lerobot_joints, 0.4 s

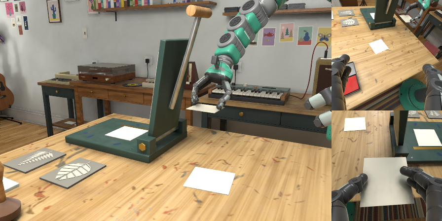R joints 16 7 14 30 34 11 -23, 618 -218 99, 48 53 -70, 80 -59 9, 65, tips 0 -44 146, 12 31 145, -12 45 147. L joints 12 5 27 21 2 27 0, 556 307 230, 30 -75 -59, -89 -44 11, 126, tips 0 75 145, 12 -74 147, -12 -74 147. Camera 837 637 308, -10 -96 -26, -99 10 -1
{"right_j1.pos": 15.6, "right_j2.pos": 6.5, "right_j3.pos": 14.3, "right_j4.pos": 29.7, "right_j5.pos": 34.2, "right_j6.pos": 10.6, "right_j7.pos": -22.6, "right_grip.pos": 51, "right_thumb_x.pos": 0.0, "right_thumb_y.pos": -43.6, "right_thumb_z.pos": 145.8, "right_index_x.pos": 11.5, "right_index_y.pos": 31.3, "right_index_z.pos": 145.4, "right_middle_x.pos": -11.5, "right_middle_y.pos": 44.8, "right_middle_z.pos": 146.8, "left_j1.pos": 12.1, "left_j2.pos": 5.4, "left_j3.pos": 27.0, "left_j4.pos": 20.6, "left_j5.pos": 2.4, "left_j6.pos": 26.9, "left_j7.pos": 0.4, "left_grip.pos": 100, "left_thumb_x.pos": 0.0, "left_thumb_y.pos": 75.2, "left_thumb_z.pos": 145.4, "left_index_x.pos": 11.5, "left_index_y.pos": -74.1, "left_index_z.pos": 146.5, "left_middle_x.pos": -11.5, "left_middle_y.pos": -74.1, "left_middle_z.pos": 146.5}

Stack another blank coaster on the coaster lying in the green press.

{"right_j1.pos": 14.4, "right_j2.pos": 10.6, "right_j3.pos": 12.1, "right_j4.pos": 23.7, "right_j5.pos": 34.7, "right_j6.pos": 15.0, "right_j7.pos": -18.7, "right_grip.pos": 40, "right_thumb_x.pos": 0.0, "right_thumb_y.pos": -36.4, "right_thumb_z.pos": 145.5, "right_index_x.pos": 11.5, "right_index_y.pos": 31.5, "right_index_z.pos": 145.4, "right_middle_x.pos": -11.5, "right_middle_y.pos": 34.0, "right_middle_z.pos": 145.9, "left_j1.pos": 12.0, "left_j2.pos": 5.5, "left_j3.pos": 27.0, "left_j4.pos": 20.6, "left_j5.pos": 2.4, "left_j6.pos": 26.9, "left_j7.pos": 0.4, "left_grip.pos": 100, "left_thumb_x.pos": 0.0, "left_thumb_y.pos": 75.2, "left_thumb_z.pos": 145.4, "left_index_x.pos": 11.5, "left_index_y.pos": -74.1, "left_index_z.pos": 146.5, "left_middle_x.pos": -11.5, "left_middle_y.pos": -74.1, "left_middle_z.pos": 146.5}
